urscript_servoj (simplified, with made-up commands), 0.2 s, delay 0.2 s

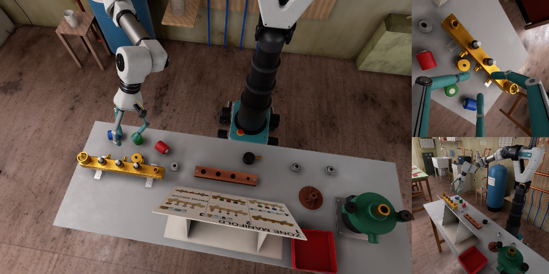R joints -1 72 -16 129 39 -81 117, 489 -464 157, 40 -23 -89, 23 -91 33, 46, tips 0 -29 200, 25 15 200, -26 14 200. Torso joints 471. Base. Camera 825 -108 947, -44 -9 -89, -18 98 -2
servoj([-0.0215, 1.2509, -0.2804, 2.2559, 0.6726, -1.4074, 2.0382])
rq_move(188)
set_thumb([0.000, -0.029, 0.200])
set_index([0.025, 0.015, 0.200])
set_middle([-0.026, 0.014, 0.200])
set_torso([0.471])
set_base([0.000, 0.000, 0.0000])

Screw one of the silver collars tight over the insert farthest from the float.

servoj([0.2839, 1.0697, -0.5419, 2.3168, 0.7039, -1.6162, 1.8004])
set_thumb([0.000, -0.030, 0.200])
set_index([0.026, 0.015, 0.200])
set_base([0.000, 0.000, -0.0002])
